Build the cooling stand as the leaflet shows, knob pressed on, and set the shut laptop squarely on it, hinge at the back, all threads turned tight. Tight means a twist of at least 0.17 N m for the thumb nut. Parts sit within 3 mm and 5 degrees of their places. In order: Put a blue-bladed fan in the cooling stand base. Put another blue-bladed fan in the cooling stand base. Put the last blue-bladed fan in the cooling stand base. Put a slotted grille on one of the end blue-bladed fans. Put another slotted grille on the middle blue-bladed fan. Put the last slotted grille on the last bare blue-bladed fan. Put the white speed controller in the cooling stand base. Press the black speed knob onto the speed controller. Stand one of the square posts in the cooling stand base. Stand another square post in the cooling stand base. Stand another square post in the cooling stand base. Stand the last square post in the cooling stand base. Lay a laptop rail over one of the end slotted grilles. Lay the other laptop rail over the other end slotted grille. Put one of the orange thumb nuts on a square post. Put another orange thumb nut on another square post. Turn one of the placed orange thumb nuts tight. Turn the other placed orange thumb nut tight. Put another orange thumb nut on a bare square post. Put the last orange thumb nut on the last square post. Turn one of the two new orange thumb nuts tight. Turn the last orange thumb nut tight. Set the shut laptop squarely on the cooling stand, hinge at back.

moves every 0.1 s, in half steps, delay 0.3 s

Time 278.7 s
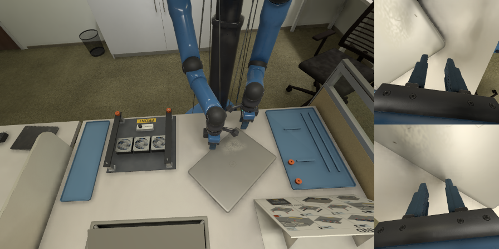C556 R517700354500600500494500400034e496643430 L558696379499600497506503600034e583662453

B514545552
L510504494 B517552561
B517555565
B516553563
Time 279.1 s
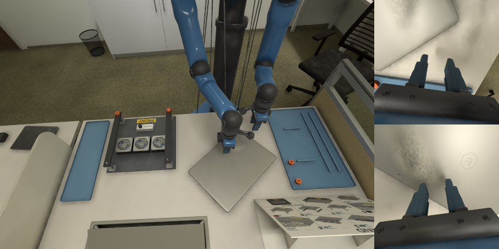C556 R538699346501600500503500400034e506643422 L576695375500600497497503600034e592662451

B514547557
B511537546
R495498504 B508525531
B504512515
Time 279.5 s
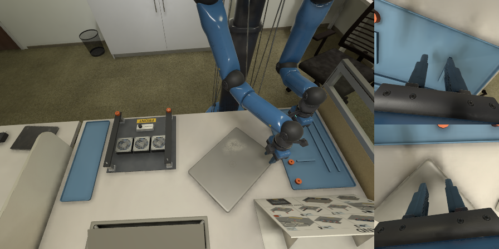C556 R587700334500600500522501402034e540643404 L619696370500600497478503597034e619662448

hold
hold
hold
hold
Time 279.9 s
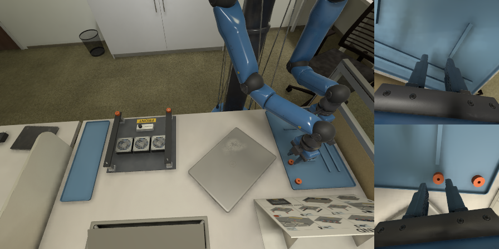C556 R608700334499600500530501405034e559643397 L636696371500600497470503595034e632662449

hold
hold
hold
hold
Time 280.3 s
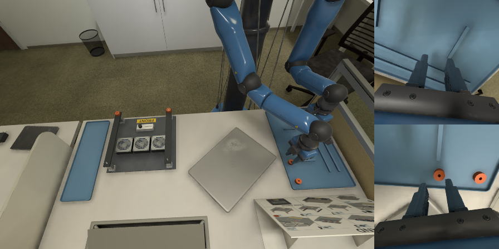C556 R606700334500600500530500404034e558643398 L635696372500600497470503595034e632662449

hold
R506504497500498500500
R516512493
R512520495500498500500
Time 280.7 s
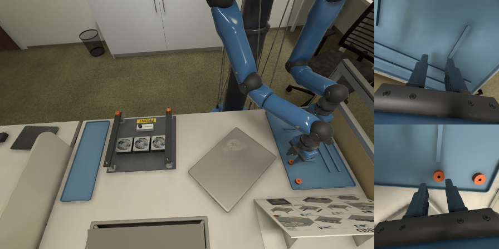C556 R606700334500600500530500404034e558643398 L635696372500600497470503595034e632662449

R504528498
R500532500
R499528502
R499522502
